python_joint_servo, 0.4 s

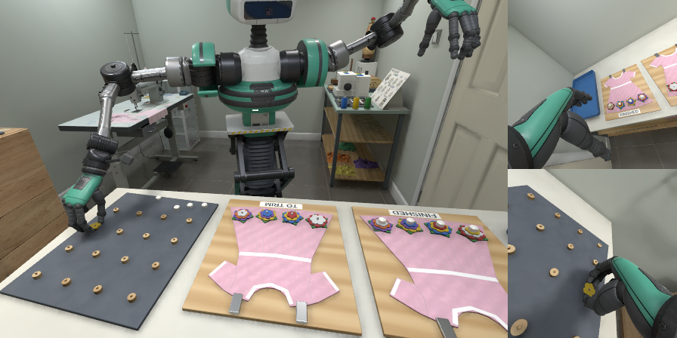R joints 81 91 -99 99 -131 37 -120, 474 -532 826, 4 -1 -100, 89 -45 4, 22, tips 15 27 124, 24 65 125, 6 64 125, -10 40 61, -21 40 56. L joints 17 110 19 103 106 -77 20, 446 396 1221, 0 0 -100, -100 0 0, 96, tips 15 12 123, 21 -106 124, 4 -106 125, -13 -107 122, -28 -104 102. Torso joints 248. Base. Camera 1083 -152 1264, -89 10 -45, 13 99 -3
right.servo_j([1.407, 1.586, -1.722, 1.728, -2.282, 0.651, -2.094])
right.gripper.move(0.022)
right.move_thumb(0.015, 0.027, 0.124)
right.move_index(0.024, 0.065, 0.125)
right.move_middle(0.006, 0.064, 0.125)
right.move_ring(-0.010, 0.040, 0.061)
right.move_little(-0.021, 0.040, 0.056)
left.servo_j([0.296, 1.919, 0.337, 1.805, 1.842, -1.349, 0.341])
left.gripper.move(0.096)
left.move_thumb(0.015, 0.012, 0.123)
left.move_index(0.021, -0.106, 0.124)
left.move_middle(0.004, -0.106, 0.125)
left.move_ring(-0.013, -0.107, 0.122)
left.move_little(-0.028, -0.104, 0.102)
torso.move(0.248)
base.move(0.000, 0.000, 0.000)

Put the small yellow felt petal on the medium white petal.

right.servo_j([1.418, 1.600, -1.706, 1.743, -2.259, 0.672, -2.120])
right.gripper.move(0.007)
right.move_thumb(0.015, 0.033, 0.123)
right.move_index(0.023, 0.063, 0.124)
right.move_middle(0.006, 0.060, 0.124)
right.move_ring(-0.010, 0.041, 0.058)
right.move_little(-0.021, 0.040, 0.053)
left.servo_j([0.297, 1.918, 0.337, 1.805, 1.841, -1.350, 0.341])
